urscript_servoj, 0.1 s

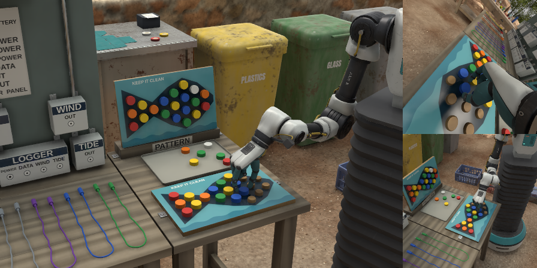R joints 1 10 109 -4 -73 23, 448 -313 42, 3 -1 -100, 94 -33 3, 19, tips 15 24 124, 15 73 126, 6 45 62, -10 42 56, -22 41 51. Torso joints 405. Base. Camera 1484 490 850, -65 -62 -44, -69 72 1
servoj([0.0136, 0.1767, 1.8954, -0.0740, -1.2693, 0.3933])
rq_move(203)
set_thumb([0.015, 0.024, 0.124])
set_index([0.015, 0.073, 0.126])
set_middle([0.006, 0.045, 0.062])
set_ring([-0.010, 0.042, 0.056])
set_little([-0.022, 0.041, 0.051])
set_torso([0.405])
set_base([0.000, 0.000, 0.0000])

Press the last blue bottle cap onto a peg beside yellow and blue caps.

servoj([0.0258, 0.1842, 1.8688, -0.1020, -1.1750, 0.4078])
rq_move(178)
set_thumb([0.015, 0.016, 0.124])
set_index([0.015, 0.077, 0.126])
set_middle([0.006, 0.044, 0.070])
set_ring([-0.010, 0.041, 0.062])
set_little([-0.022, 0.040, 0.056])
set_base([0.000, 0.000, -0.0002])
